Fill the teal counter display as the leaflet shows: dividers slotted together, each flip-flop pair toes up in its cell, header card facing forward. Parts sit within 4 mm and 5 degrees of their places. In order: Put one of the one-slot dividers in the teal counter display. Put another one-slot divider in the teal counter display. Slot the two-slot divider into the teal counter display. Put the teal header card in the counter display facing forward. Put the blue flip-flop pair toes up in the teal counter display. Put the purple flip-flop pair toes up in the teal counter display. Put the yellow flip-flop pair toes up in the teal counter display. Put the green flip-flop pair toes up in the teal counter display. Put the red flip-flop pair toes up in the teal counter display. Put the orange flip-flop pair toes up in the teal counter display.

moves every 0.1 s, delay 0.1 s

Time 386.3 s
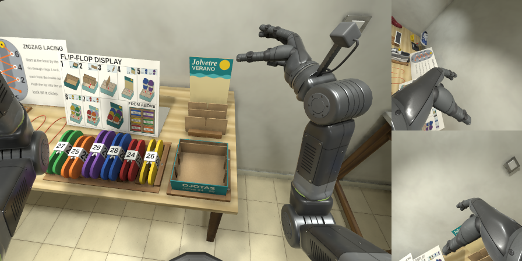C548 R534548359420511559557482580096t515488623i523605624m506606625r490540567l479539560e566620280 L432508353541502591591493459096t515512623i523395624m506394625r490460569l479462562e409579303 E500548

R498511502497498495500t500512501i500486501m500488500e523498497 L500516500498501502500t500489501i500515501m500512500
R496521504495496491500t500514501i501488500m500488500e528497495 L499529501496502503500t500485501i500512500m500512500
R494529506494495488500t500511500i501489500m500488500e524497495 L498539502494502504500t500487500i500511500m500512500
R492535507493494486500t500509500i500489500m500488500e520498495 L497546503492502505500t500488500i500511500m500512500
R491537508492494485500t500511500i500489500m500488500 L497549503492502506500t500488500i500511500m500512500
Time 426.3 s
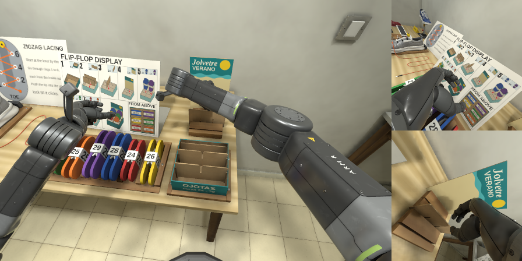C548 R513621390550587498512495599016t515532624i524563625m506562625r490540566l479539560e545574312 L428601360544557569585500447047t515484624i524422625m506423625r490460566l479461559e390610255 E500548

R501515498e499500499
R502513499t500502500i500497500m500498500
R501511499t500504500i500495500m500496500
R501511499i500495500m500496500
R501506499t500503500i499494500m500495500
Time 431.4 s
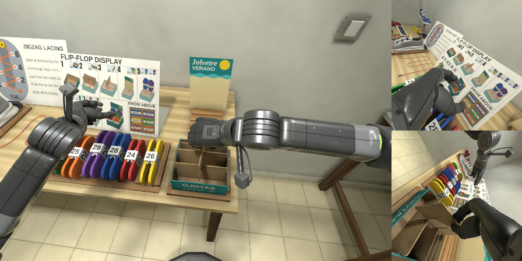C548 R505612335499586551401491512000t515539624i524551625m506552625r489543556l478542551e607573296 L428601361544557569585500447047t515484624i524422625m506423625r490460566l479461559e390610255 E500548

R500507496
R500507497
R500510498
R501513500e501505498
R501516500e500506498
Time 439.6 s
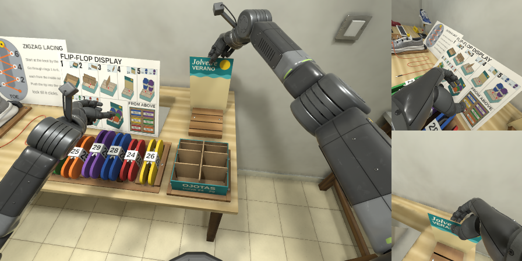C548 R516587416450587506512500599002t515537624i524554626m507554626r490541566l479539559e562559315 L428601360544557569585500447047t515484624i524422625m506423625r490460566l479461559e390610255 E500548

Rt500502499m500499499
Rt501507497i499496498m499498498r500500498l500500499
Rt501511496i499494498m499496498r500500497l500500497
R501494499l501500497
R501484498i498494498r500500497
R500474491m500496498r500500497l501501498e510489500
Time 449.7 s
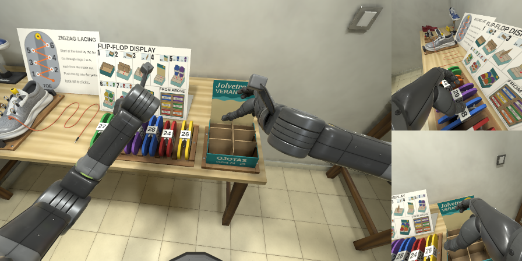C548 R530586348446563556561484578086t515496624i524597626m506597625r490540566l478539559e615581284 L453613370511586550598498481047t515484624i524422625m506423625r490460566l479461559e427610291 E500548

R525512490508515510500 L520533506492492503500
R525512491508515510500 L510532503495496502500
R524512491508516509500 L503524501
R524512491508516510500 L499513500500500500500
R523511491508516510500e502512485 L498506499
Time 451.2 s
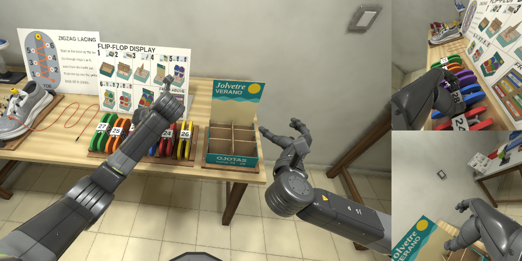C548 R560599341477522595597500524086t515496624i524597626m506597625r490540566l478539559e615603259 L458626372504590543599501489047t515484624i524422625m506423625r490460566l479461559e435612291 E500548

hold
hold
R498499499
R497499499 L498500499
hold
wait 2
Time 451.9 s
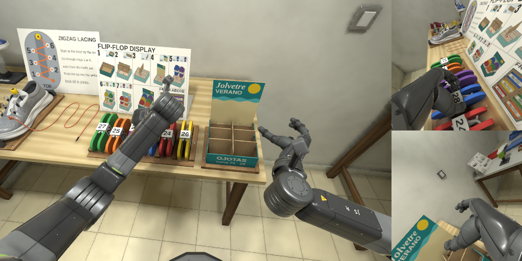C548 R560599341477522595597500524086t515496624i524597626m506597625r490540566l478539559e615604259 L458627372504590543599501489047t515484624i524422625m506423625r490460566l479461559e435612291 E500548

L499505499
L500510498499500500500
L500513498
L500511499t500496500i500503500m500502500
L499511499t500491500i500508500m500508500
L499510499t500487500i500512500m500511500
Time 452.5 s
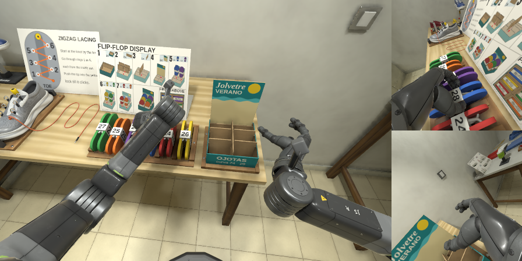C548 R560599341477522595597500524086t515496624i524597626m506597625r490540566l478539559e615604259 L458632372504590542599501489044t515482624i524424625m506424625r490460566l479461559e435613289 E500548

Lt500496500i500505500m500505500
L499502499t500496499i499500499m500500499r500500499
Lt501489497i499503498m500502498r500500497l500500498
L499502500t501484496i499506498m500505498
Lt501486497r500500497l501500497
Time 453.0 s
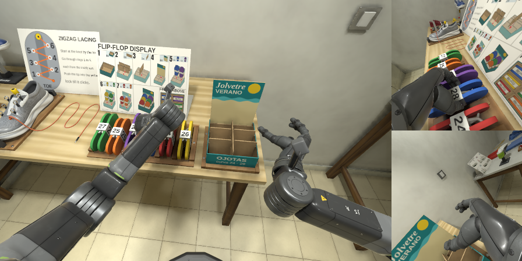C548 R560599341477522595597500524086t515496624i524597626m506597625r490540566l478539559e615604259 L458634372504590543599501489034t515477624i524428625m506428625r490460564l479461558e435614289 E500548

Lt500486497i499508499m500507499r500500497
Lr500500497l501499498
L499495500r500500497l500500498
L499486500r500500497l500500498
L499472500e497490510
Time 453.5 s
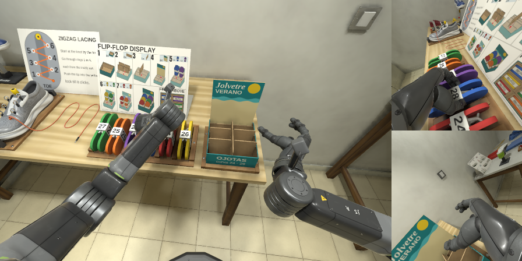C548 R560599341477522595597500524086t515496624i524597626m506597625r490540566l478539559e615604259 L458633372504591542599501489034t515476624i523428625m506428625r490460560l479460555e435613289 E500548

L499458499r500499497l500499498e500487513
L499452498503502498500e502491509
L499452496507506495500
L500461494511509494500t502486497r499499499l500499499
L504470494513510493500
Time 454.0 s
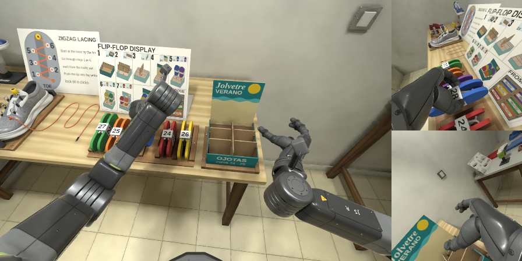C548 R560599341477522595597500524086t515496624i524597626m506597625r490540566l478539559e615604259 L458613371510587548599497483034t514476624i523428625m506428625r490459557l479459552e433610292 E500548

L508480494514511492500
L510484495514511492500m499507498r500499499l500499499
R494497501499499501500 L511486495514511493500
R486494504498497503500e487513504 L513486495514511493500
R474490509497495506500e474524506 L513487495514512492500
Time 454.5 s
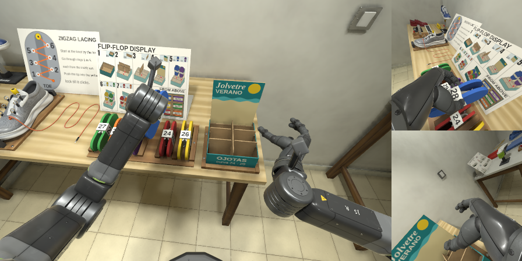C548 R558599341476523594597501525086t515496624i524597626m506597625r490540566l478539559e613606260 L464603370531572562593492464034t515477624i523428625m506428625r490458556l478458551e429616285 E500548

R464488512496493509500e460533508 L513488496514512492500
R457484515495491511500e454530516 L512488496514511492500
R454484517494489511500e457520525 L512490496513511492500
R452482518495489511500e461508532 L512489496513511492500
R452483517495489512500e463502533 L513489496514511493500
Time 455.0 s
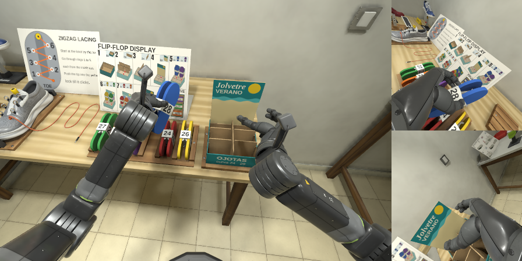C548 R539592348458525587591519538086t515496624i524597626m506597625r490540566l478539559e593617270 L472597368552551569583491444034t515477624i523428625m506428625r490458556l478458551e424620277 E500548

R452483517494489512500e463499531 L514488496514511492500
R453484517494489512500e464497529 L514489496514512492500
R455484517494490512500e465495526 L513489496514511492500
R457485516495490511500e467494523 L513490496513511493500
R464487513496491509500e473494518 L511490497511509494500
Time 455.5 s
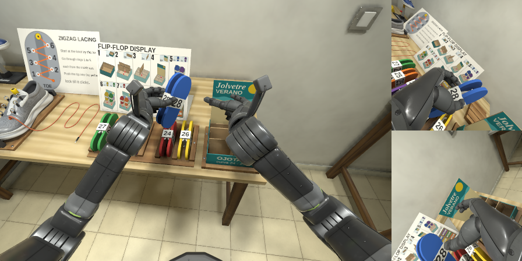C548 R515585357439522576576541550086t515496624i524597626m506597625r490540566l478539559e575615284 L480591366570527566569496428033t515477624i523428625m506428625r490458556l478458551e419623269 E500548

R473490509497493507500e484493514 L508493498508507496500
R485493505498496504500e494492511 L505495498505504497500
R493496502499498502500e499494506
Re500498502
L501499499501500500500
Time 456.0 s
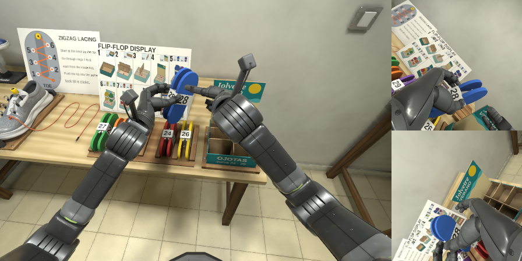C548 R504581360431520569568550554086t515496624i524597626m506597625r490540566l478539559e570613288 L483588366577516562563500422033t515477624i523428625m506428625r490458556l478458551e418623267 E500548

hold
hold
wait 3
R501499498 L502498498
R502499498
hold
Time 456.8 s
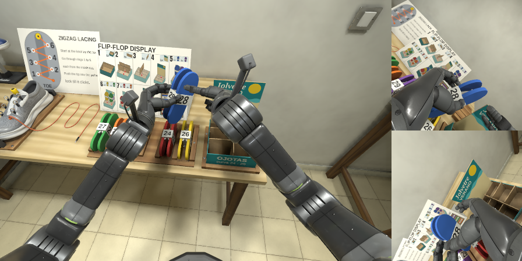C548 R504581360430520569568550554086t515496624i524597626m506597625r490540566l478539559e571613288 L483588366577516562562500422033t515477624i523428625m506428625r490458556l478458551e418624267 E500548

L500498499
R500499499
hold
R497501503499500501500
R491503509499501502500
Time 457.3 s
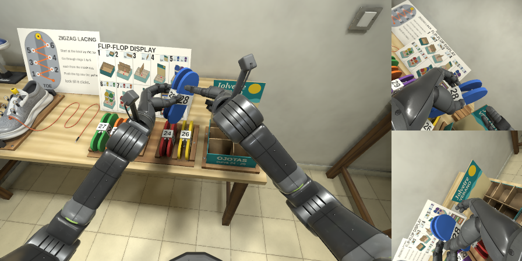C548 R504581361430520569568550554086t515496624i524597626m506597625r490540566l478539559e570613288 L483588366577516562562500422033t515477624i523428625m506428625r490458556l478458551e418623267 E500548

R486504515498501502500
R483505517
R484504516499501501500t500507500i499495500m500494500
R486503513t500512500i499490500m500489500e490495506
R491501508t500513500i500489500m500488500e494496505
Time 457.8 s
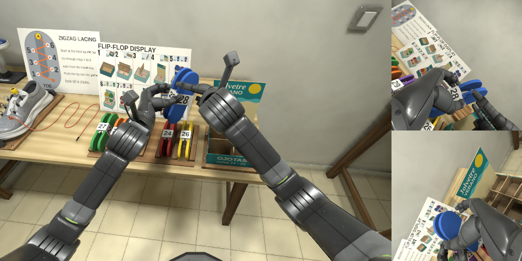C548 R497584369431520570567553552074t515502624i523592626m506592625r490540566l478539559e563611291 L483588366577516562563500422033t515477624i523428625m506428625r490458556l478458551e418623267 E500548

R496500503t500505500i500490500m500495500
Rt500501500i500501500m500499500
Rt500507501i500499500m500497500r500500499 Lt500486497i500507499m500507498r500499500
R500499499t500515500i499497500m500494499r500500497l501501498
Rt501519499i499493500m500492499
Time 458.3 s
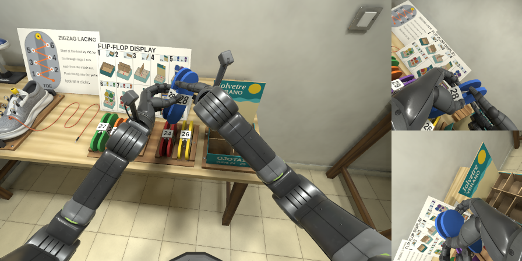C548 R495584370431520570567553552067t515506625i524588626m506588625r490540565l479539559e563611292 L483588366577516562563500422033t515476624i523428625m505428625r490457556l478458551e418623267 E500548

Rt501517499m500491499r500500497l501501497
Ri500492500r500500497 Lt500490498i500506499m500506498
Rt500516499l500500498 Lt500497500i500502500m500502500
Rr500500497l500500498 Lt500501500i500499500m500499500
Lt500501500i500499500m500499500
Ri499492500r500500497l500501498 Lt500502500i500498500m500498500
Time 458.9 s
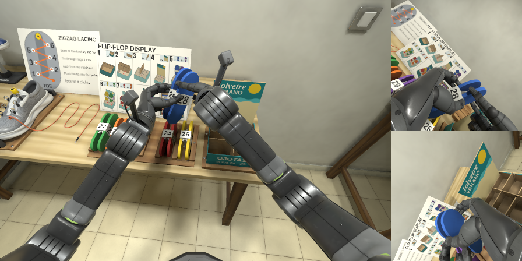C548 R495584370431520570567553552066t516507624i524588626m506588625r491540560l479540554e563611292 L483588366577516562563500422037t514478624i524426626m505427625r490457556l478458551e418623267 E500548

Lt500502500i500498500m500498500
Rm500490499r499501498l500501498 Lt500506500i500495500m500495500r500501501l500501501
Li500496500m500496500r500500503l501502504
Li500498500m501498500r500501504l500501503
Rt502516499r500501499l500501499 Lr500502507l501502505
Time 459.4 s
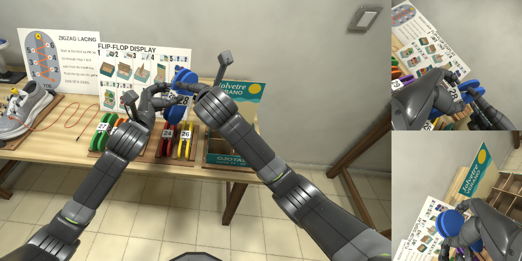C548 R495585370431520570567553552066t514507624i524588626m506588625r490541557l478541552e563611292 L483588366577515562562500422047t514484624i524421626m506422625r490458559l478459554e418623267 E500548

L499499498t501501500i500501500l500500503
L493498493r500500503l500500503
R501498498r500502499 L484496486r500500502l500500502
R503498497501502498500 L474498483496497502500r500500502e476495489
R506499495502506496500 L469501484493494504500e476492492
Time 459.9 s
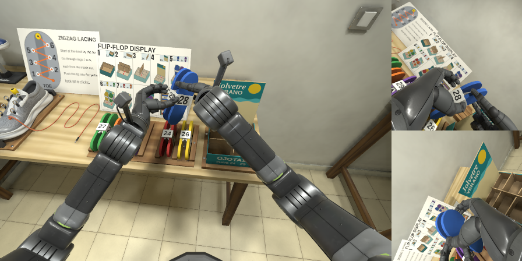C548 R496584370432520570568552551066t515507624i524588626m506588625r490543556l478542551e562611292 L477587362576517562563499423047t515484624i524422626m506422625r490459565l478460558e413623263 E500548

R510499494503510493500 L472505492490491506500l501500501
R513499492503513492500 L479509501488490507500
R515499492504515490500 L484511507486489508500
R516499492504515490500 L486512508486489508500l500501501
R516500491504515489500e496496504 L486511508486489507500
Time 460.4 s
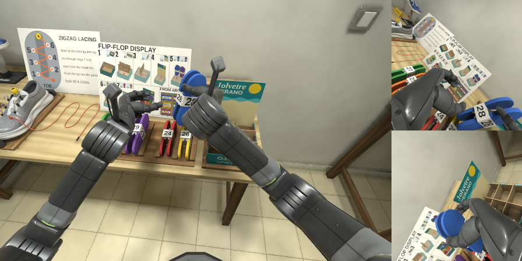C548 R503585367452524584585538537066t515507624i524588626m506588625r490543556l478542551e560611292 L465593362561539568576493436047t515484624i524422626m506422625r490459566l479460559e411620268 E500548

R515500491504515489500e497495504 L486511508487489507500
R515500491504516489500 L486512508486488508500
R515499491504516490500e490501500 L486512508486488508500
R515500491504515490500e487506496 L485512508486489508500
R515501493504515490500e487508493 L486512508487489508500
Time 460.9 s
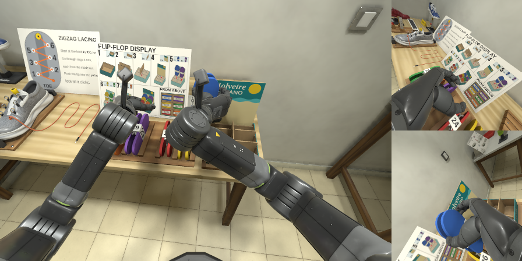C548 R511585363481525595597519515066t515507624i524588626m506588625r490543556l478542551e557610292 L457601367542562567588490454047t515484624i524422626m506422625r490459566l479461560e416616278 E500548

R515501494505515489500e487508492 L485511508487489508500
R517502495505515489500e489508491 L486511508487489508500
R519506502504514490500e492508491 L486512509486489508500
R521508509503512492500e495507491 L486513509486488508500
R518509513502508495500e495507491 L486515509487488507500
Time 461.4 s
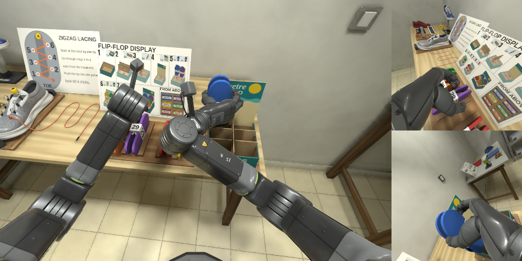C548 R521587364508519598600501492066t515507624i524588626m506588625r490543556l478542551e553614288 L449608371520581556596494474047t515484624i524422626m506422625r490459566l479461560e421611287 E500548

R513508513e494508490 L486518509487489507500
R507505509e494507491 L488526507489491506500
Rt503516499i499492500e495505493 L490533505491493505500
R501499500 L495531502495496503500
L499523500
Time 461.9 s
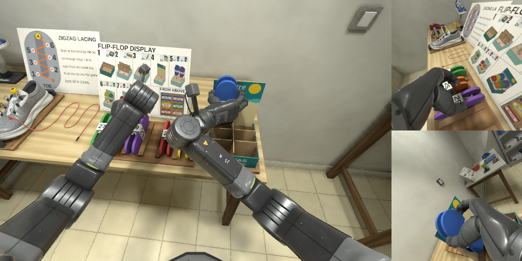C548 R524590368511518598599500489066t516507624i523588626m506588625r490543556l478542551e550617284 L442622374505590543599500489047t515484624i524422626m506422625r490459566l479461560e425610290 E500548

L501512499
L501505499
hold
Rt500516499m500491499
hold
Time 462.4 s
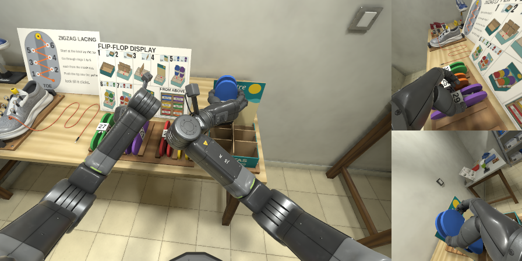C548 R524590368511518598599500489066t516507624i523588626m506588625r490543556l478542551e550617285 L442626374505590543599500489047t515484624i524422626m506422625r490459566l479461560e425611289 E500548

hold
R500504497500500497500 L501504499
R500512496500500495500 L502510498
R500523496 L502513498
R501529498 L502512499t500497500i500503500m500503500
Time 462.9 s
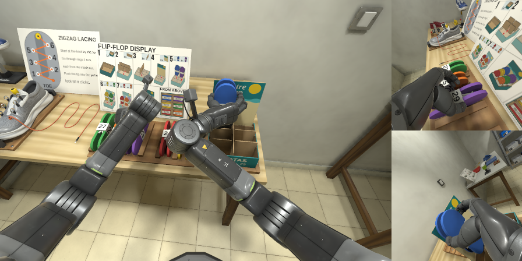C548 R524595367512518598599495489066t516507624i523588626m506588625r490543556l478542551e551619283 L443630374505590543599500489047t515484624i524422626m506422625r490459566l479461560e426612288 E500548

R501534499 L501510499t500491500i500509500m500508500e498501499
R501534499 L501509499t500488500i500513500m500512500
R501530499 Lt500495500i500502500m500505500
R500525499 L501502499t500497499i500500499m500499499l500500499
R500519499e502502497 Lt500491497i499503498m500501498r500500497l501500497
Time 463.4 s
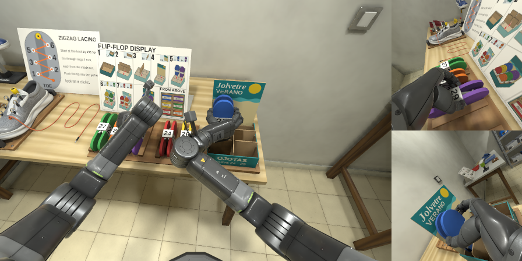C548 R524611368512518598599495489066t516507624i523588626m506588625r490543556l478542551e551623277 L443633374505590543599500489036t516479625i524428626m507428625r490459566l479461560e425612287 E500548

R501513499 Lt501486496i499506498m499504498
R501507499 Lt500488497r500500497l501499497
R500504499500500500500 Lt500486498i499509499m500507499r500500497l501500497
Ll500500498
Lr500500497l500500498
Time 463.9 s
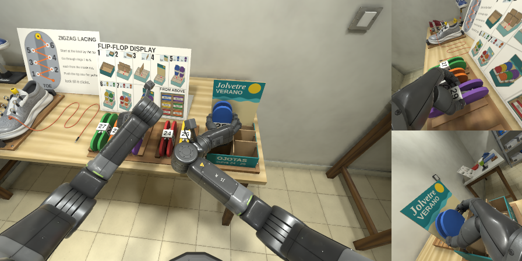C548 R524615368512518598599495488066t516507624i524588626m506588625r490543556l478542551e552623277 L443633374505590543599500489034t515477624i524429625m507429625r490460561l479461555e425613287 E500548

R501500499t499516499 Lt501486497r500500497l500500498
hold
Li499508498r500499497l500499498
Rt500508500i500496500m500496500
Rt500501500i500499500m500499500
Rt500499500i500501500m500501500 Lr499499499l500499499
Rt500499500i500502500m500502500
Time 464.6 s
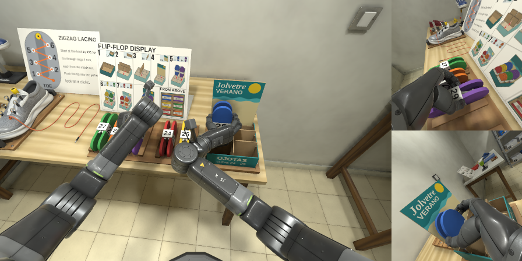C548 R524615368512518598599495489070t516505624i524589625m506590625r490543556l478542551e552623277 L443633374505590543599500489033t516477624i524429625m507429625r490458556l478459551e425613287 E500548

Rt500498500i500502500m500502500
Ri500502500m500502500
hold
Rt500498500r500499501l500499501
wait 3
Rt499500500r500500503l501499502 L501490499
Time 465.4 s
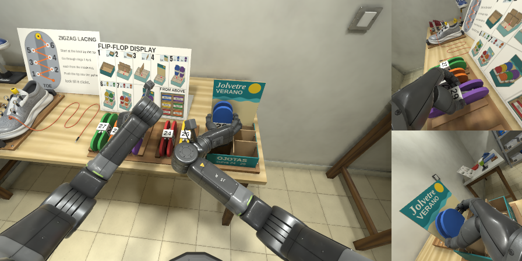C548 R524616368512518598599495489074t516502624i524591626m507592625r490542557l478541552e552623277 L443633374505590543599500489033t516477624i524429625m507429625r490458556l478459551e425613287 E500548

R501499499r500499504l501499504 L501478499
Rr500499503l500500503 L501462500
R501498497r500500502l500500503 L501454498501501500500
R500497490r500500502 L501451496505504498500
R499494481 L502454495509508495500e486494501
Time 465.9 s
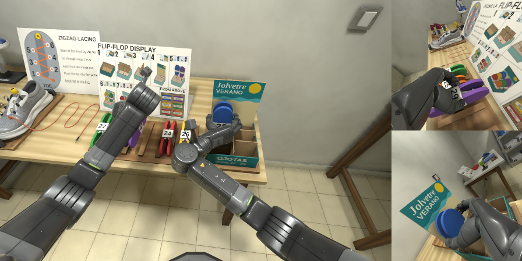C548 R524615366512518598599495489074t515502624i524591626m507592625r490541561l478540557e552623276 L443616374507589545599499487034t515477624i524429625m507429625r490458556l478459551e424608291 E500548

R498486474r500500502l500500501 L507465494512510493500e485500494
R496476472t500497500i500503500m500503500r500500502l500500501e499505490 L513474493513511493500
R496462479499497502500t500494500i500507500m500506500e497502495 L519482492514511493500
R495455489498493505500t500494500r500500502e497498503 L522485493514511493500
R494458497498489508500l501499501e499496507 L523487494514511492500
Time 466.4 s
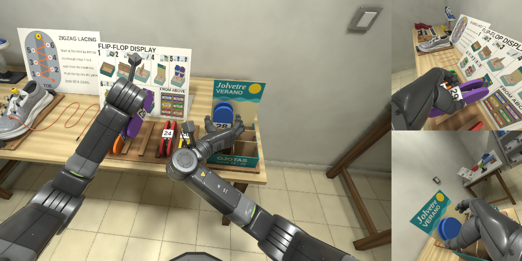C548 R522602356507520598600498493085t515497624i524597626m507597625r490541564l478540558e552625273 L450604372526575560594493468033t515477624i524429625m507429625r490458556l478459551e419611286 E500548

R492469501497486510500e500497506 L524488494514511492500
R491479502496484511500r500499501e502499503 L524489493514511492500
R491483502496484512500l500499501e502499502 L525489493514511493500
R491484502496484512500e502499502 L525488494514512493500
R491485503496484512500e502498502 L525488494514512493500
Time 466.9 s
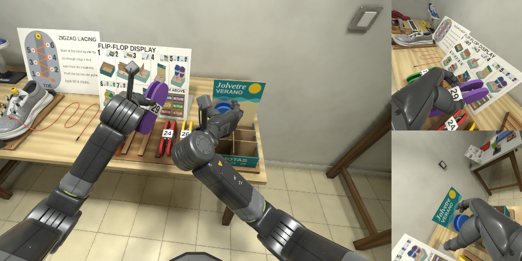C548 R516591357477525594597517518087t515496624i524598625m507597625r490540566l479539559e553624275 L463597370548555568585491448033t515477624i524429625m507429625r490458556l478459551e417616279 E500548

R491485504496483511500e502498503 L524489494513511492500
R491485504496483511500e502498504 L524489494513511492500
R491486504496484512500e501497505 L525489494514511492500
R491486504496484512500e507494510 L524489494514511493500
R491486504496484511500e515491515 L524490494513511493500
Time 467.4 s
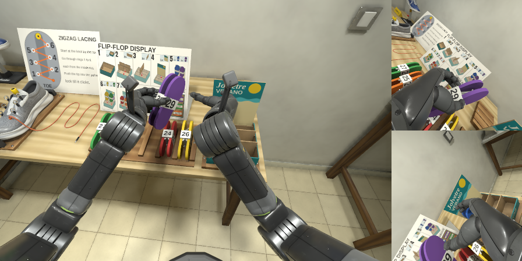C548 R509584359447524582582538542087t515496624i524598625m507597625r490540566l478539560e554622278 L475592367567532567572495431033t515477624i523429625m507429625r490458556l478459551e416620271 E500548

R492487504496485510500e519489517 L522490495512511493500
R494490503497488508500e517490513 L517492496510508494500
R496493501498492506500e513493509 L511494497507505496500
R497496499499495503500e511494506 L506497498504503498500
R499497499e509495505 L503497499
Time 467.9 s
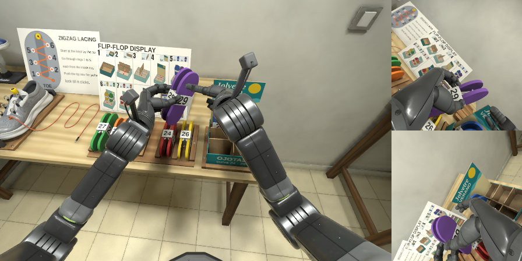C548 R505580360431520569568550554087t515496624i524598625m507597625r490540566l478539560e561618284 L483588365577516562563500422033t515477624i523429625m507429625r490458556l478459551e416622268 E500548

Re506497503 L501498499
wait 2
R501499499
hold
R498501503500500502500e502498502
R492505509499500504500e505495505
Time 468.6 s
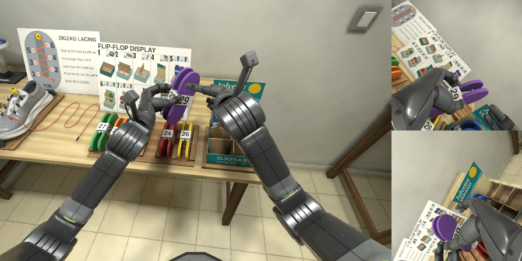C548 R505580361430519569568550554087t515496624i524598625m507597625r490540566l478539560e563617285 L483588365577516562563500422033t515477624i523429625m507429625r490458556l478459551e416622268 E500548

R488508515499500504500e502494507
R485508518499500504500e495495506
R484506516t500506500i500495500m500494500e490497505
R485503513t500511500i500489500m500489500
R490502508t500512500i500489500m500488500
